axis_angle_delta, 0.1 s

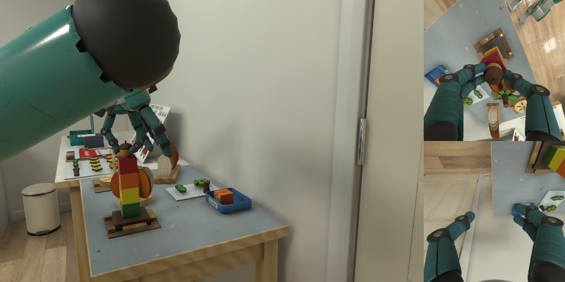R 464 -213 245, 40 -11 -91, 28 96 1, 69, tips 0 -44 145, 12 43 146, -12 43 147. L 494 -11 210, 0 0 -100, -62 79 0, 28, tips 0 23 145, 12 -22 146, -12 -22 146. Base. Camera 130 -718 361, 68 71 -18, 72 -69 -2

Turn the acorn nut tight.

right position: 0.0 0.0 0.0; gripper: 6.9; thumb: 0.0 0.0 0.0; index: 0.0 0.0 0.0; middle: 0.0 0.0 0.0
left position: -0.1 -0.1 0.1; rotation: 0.00 0.00 1.00 26.4; gripper: 3.8; thumb: 0.0 0.6 0.0; index: 0.0 -0.5 0.0; middle: 0.0 -0.5 0.0
base: 0.0 0.0 0.0
